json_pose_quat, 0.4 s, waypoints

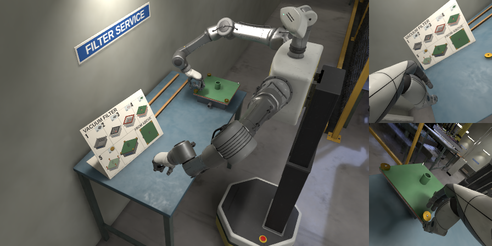R 615 -207 118, 1 1 -100, -95 -31 -1, 36, tips 14 25 134, 25 77 136, 7 77 135, -11 43 71. L 422 504 173, 0 0 -100, -100 0 0, 9, tips 16 -33 134, 16 -69 135, 7 -47 80, -11 -44 71. Base. Camera -51 1210 1250, 34 -65 -68, -88 -47 0
{"right": {"position": [0.615, -0.207, 0.118], "rotation": [0.008, -0.810, 0.587, 0.001], "gripper": 0.036, "thumb": [0.014, 0.025, 0.134], "index": [0.025, 0.077, 0.136], "middle": [0.007, 0.077, 0.135], "ring": [-0.011, 0.043, 0.071]}, "left": {"position": [0.422, 0.504, 0.173], "rotation": [0.003, 0.706, -0.708, 0.000], "gripper": 0.009, "thumb": [0.016, -0.033, 0.134], "index": [0.016, -0.069, 0.135], "middle": [0.007, -0.047, 0.080], "ring": [-0.011, -0.044, 0.071]}, "base": [0.000, 0.000, 0.000]}

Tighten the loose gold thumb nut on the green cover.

{"right": {"position": [0.614, -0.205, 0.111], "rotation": [-0.001, -0.978, 0.208, 0.000], "gripper": 0.031, "thumb": [0.015, 0.029, 0.133], "index": [0.025, 0.073, 0.135], "middle": [0.007, 0.074, 0.135], "ring": [-0.011, 0.043, 0.070]}, "left": {"gripper": 0.010, "thumb": [0.015, -0.033, 0.134], "middle": [0.007, -0.048, 0.080]}}
